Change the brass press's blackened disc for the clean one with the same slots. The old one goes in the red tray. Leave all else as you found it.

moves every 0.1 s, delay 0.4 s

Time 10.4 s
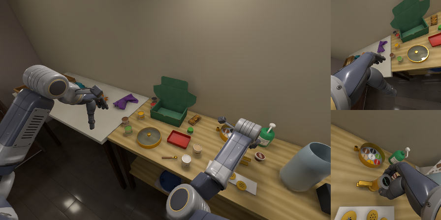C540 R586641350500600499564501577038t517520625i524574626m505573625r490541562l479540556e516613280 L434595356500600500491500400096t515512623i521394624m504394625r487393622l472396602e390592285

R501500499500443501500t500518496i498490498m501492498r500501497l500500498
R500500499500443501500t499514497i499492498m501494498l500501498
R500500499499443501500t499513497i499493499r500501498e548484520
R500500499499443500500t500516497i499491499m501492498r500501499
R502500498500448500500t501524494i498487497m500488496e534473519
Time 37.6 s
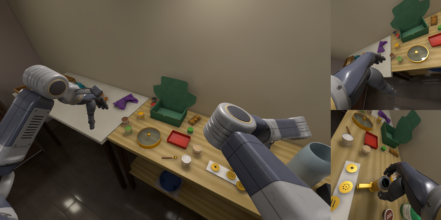C540 R587638350500600499452500588057t515511624i524582625m507582625r490541565l478539559e537563308 L434595356500600500491500400096t515512623i521394624m504394625r487393622l472396602e390592285

R500499499500541499500e482479486
R500499500500531499500
R501499501500525499500
R501499502501524500500
R501499501501526500500e482534492
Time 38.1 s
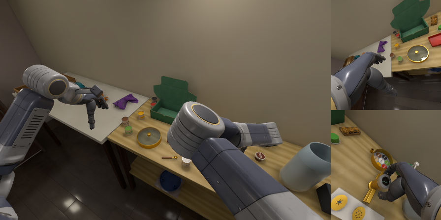C540 R587638350499600499549501587057t515511624i524582625m507582625r490540566l478539559e514556299 L434595356500600500491500400096t515512623i521394624m504394625r487393622l472396602e390592285

R501499500500528500500e479556489 Le501500501
R501499499500531500500e487564489
R501500499501532500500e499557493
R501500500501536500500e512552499
R501501500501544501500e524537509
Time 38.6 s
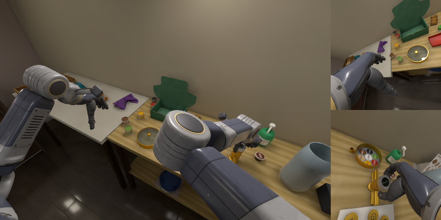C540 R587638350499600499585501553057t515511624i524582625m507582625r490540566l478539559e507557294 L434595356500600500491500400096t515512623i521394624m504394625r487393622l472396602e390592285

R501501499500543501500
R501500498500525500500
hold
hold
hold
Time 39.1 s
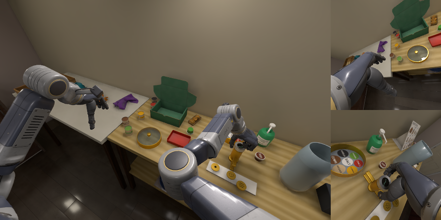C540 R587638350500600499598500479057t515511624i524582625m507582625r490540566l478539559e511586294 L434595356500600500491500400096t515512623i521394624m504394625r487393622l472396602e390592285

hold
R502500500t500503500i500497500m500498500
R502500500501500501500t500512500i500489500m500489500
Rt500512500i500488500m500488500
R501500499t500501500i500500501m500499500
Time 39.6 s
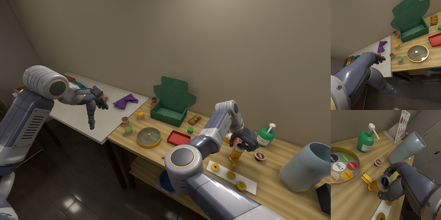C540 R587638350500600500596500472057t515511624i524582625m507582625r490540566l478539559e512586295 L434595356500600500491500400096t515512623i521394624m504394625r487393622l472396602e390592285

R501500499500499500500t501512498i499497499m499497498r500500499
Rt502529492i498488497m499489496r500500497l501501498
R501500499500499500500t504543484i498479494m499481493
R501500499500495500500m500481494r500500497l501501497
R501501499500477501500t504542484i498476494m500478493r500500497
